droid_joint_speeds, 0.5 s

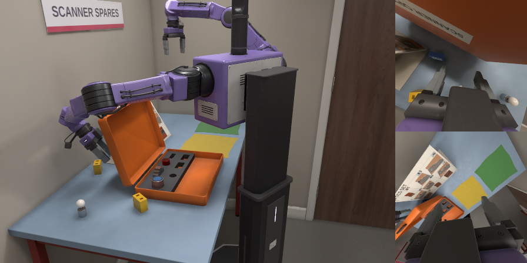R joints 141 -8 21 48 31 -115 59, 581 -83 1296, 0 0 -100, 0 -100 0, 94. L joints 97 85 60 90 -27 -107 -95, 357 446 937, -35 -46 -82, -80 60 1, 67. Torso joints 832. Base. Camera -718 851 1453, 72 -60 -36, -65 -76 -2

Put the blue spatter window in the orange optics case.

[0.01, 0.00, 0.00, 0.01, 0.00, 0.00, 0.00, 0.00, -0.02, -0.34, -0.02, 0.00, 0.02, 0.27, 0.10, 0.29, 0.000, 0.000, 0.000, 0.000]
